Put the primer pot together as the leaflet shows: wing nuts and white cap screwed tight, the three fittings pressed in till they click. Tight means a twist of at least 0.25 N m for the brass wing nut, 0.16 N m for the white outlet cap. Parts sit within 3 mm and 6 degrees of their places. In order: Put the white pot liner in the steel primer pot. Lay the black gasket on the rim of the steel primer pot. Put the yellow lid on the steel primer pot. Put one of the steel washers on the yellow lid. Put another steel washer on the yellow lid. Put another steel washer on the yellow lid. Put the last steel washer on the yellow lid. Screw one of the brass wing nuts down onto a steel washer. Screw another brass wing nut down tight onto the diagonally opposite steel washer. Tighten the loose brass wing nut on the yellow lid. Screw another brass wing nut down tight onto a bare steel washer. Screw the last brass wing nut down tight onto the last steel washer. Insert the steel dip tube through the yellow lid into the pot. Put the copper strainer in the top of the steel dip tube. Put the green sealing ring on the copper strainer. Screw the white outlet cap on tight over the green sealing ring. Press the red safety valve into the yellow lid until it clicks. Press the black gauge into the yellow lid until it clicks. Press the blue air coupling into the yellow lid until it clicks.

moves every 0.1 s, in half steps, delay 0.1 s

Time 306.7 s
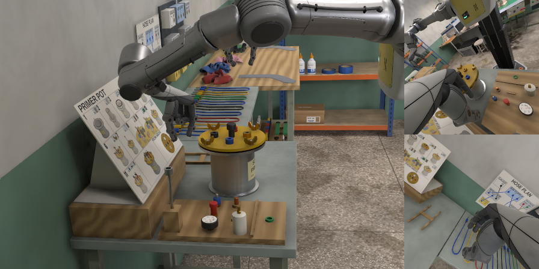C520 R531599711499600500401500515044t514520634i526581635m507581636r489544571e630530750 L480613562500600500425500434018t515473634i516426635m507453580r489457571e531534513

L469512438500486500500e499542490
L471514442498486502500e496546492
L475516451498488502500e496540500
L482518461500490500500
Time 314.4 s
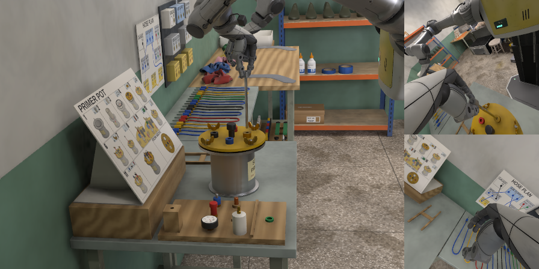C520 R531599711500600500401500515044t514520634i526581635m507581636r489544571e630530750 L526585607500600500437500422005t516464634i517434635m507452568r489454560e540506515

Lt501484495
Lt501484495
L500498496t501484495
L498498496t501484495
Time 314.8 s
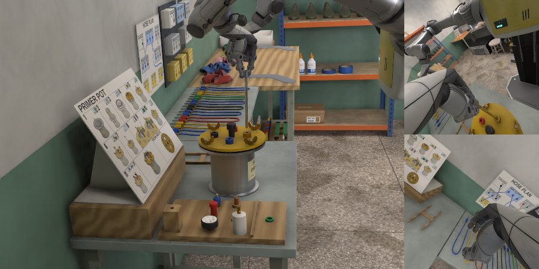C520 R531599711499600500401500515044t514520634i526581635m507581636r489544571e630530750 L526585607500600501437500422005t516464634i517434635m507452568r489454560e540506515

L500498496t501484495
Lt501484495
L502498496500500502500t501484495
Lt501484495
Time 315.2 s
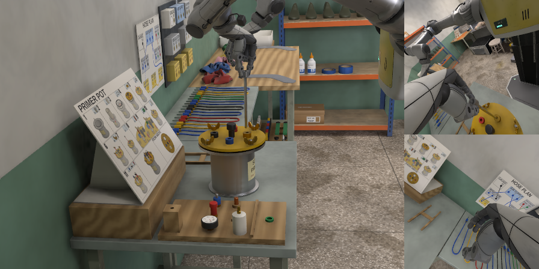C520 R531599711500600500401500515044t514520634i526581635m507581636r489544571e630530750 L526585607500600501437500422005t516464634i517434635m507452568r489454560e539506515

L504500498t501484495
L506504498t501484495
L504506498t501484495
L504508498t501484495
